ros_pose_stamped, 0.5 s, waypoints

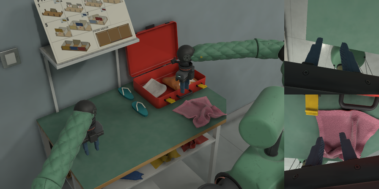R 736 -194 937, -1 -1 -100, 34 -94 0, 32. L 613 409 941, -1 0 -100, 1 -100 0, 36. Camera -408 790 1978, 69 -43 -58, -55 -83 -3
right_pose: {position: {x: 0.7357, y: -0.1944, z: 0.9375}, orientation: {x: 0.985, y: 0.171, z: -0.004, w: 0.002}}
right_gripper: {position: 0.0322}
left_pose: {position: {x: 0.6132, y: 0.4091, z: 0.9409}, orientation: {x: 1.000, y: 0.003, z: -0.003, w: 0.002}}
left_gripper: {position: 0.0365}

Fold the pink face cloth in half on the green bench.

right_pose: {position: {x: 0.7373, y: -0.1890, z: 0.9231}, orientation: {x: 0.994, y: 0.106, z: -0.003, w: 0.000}}
left_pose: {position: {x: 0.5917, y: 0.2042, z: 0.9364}, orientation: {x: 1.000, y: 0.003, z: 0.000, w: -0.002}}
left_gripper: {position: 0.0335}
